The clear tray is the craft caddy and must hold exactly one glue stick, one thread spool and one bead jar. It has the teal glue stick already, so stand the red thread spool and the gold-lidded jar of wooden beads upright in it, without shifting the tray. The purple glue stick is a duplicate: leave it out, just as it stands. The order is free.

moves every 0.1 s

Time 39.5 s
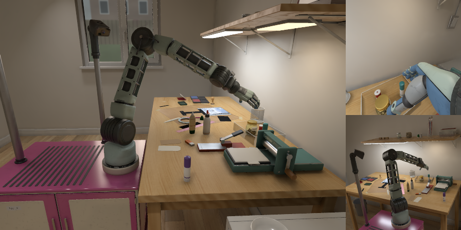C517 R599565516542576549576500435075t513495605i518583606m504584606r489584603l477584588e466491538

R499499500
hold
hold
hold
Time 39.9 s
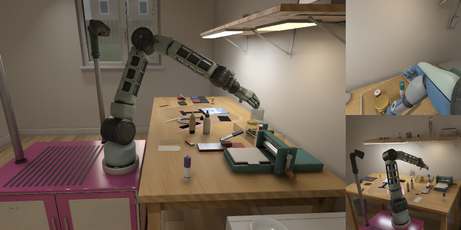C517 R599565516542576549576500435075t513495605i518583606m504584606r489584603l477584588e466491538

hold
hold
hold
hold
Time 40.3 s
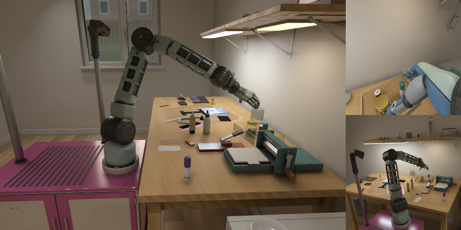C517 R599565516542576549576500435075t513495605i518583606m504584606r489584603l477584588e466491538

done
